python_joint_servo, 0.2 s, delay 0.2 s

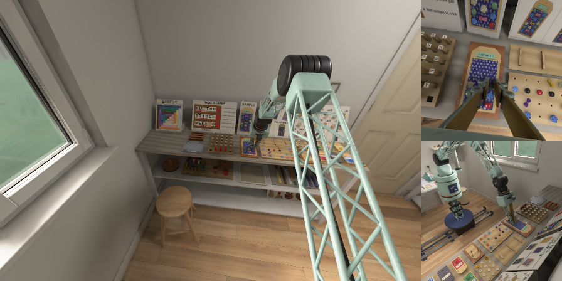R joints -2 61 78 -2 19 4, 1095 27 53, 39 0 -92, 0 -100 0, 17. Torso joints 176. Base. Camera 66 222 821, 80 11 -59, 14 -99 0
arm.servo_j([-0.029, 1.056, 1.357, -0.040, 0.330, 0.063])
arm.gripper.move(0.017)
torso.move(0.176)
base.move(0.000, 0.000, 0.000)

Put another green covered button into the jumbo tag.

arm.servo_j([-0.029, 1.061, 1.357, -0.041, 0.323, 0.064])
arm.gripper.move(0.013)
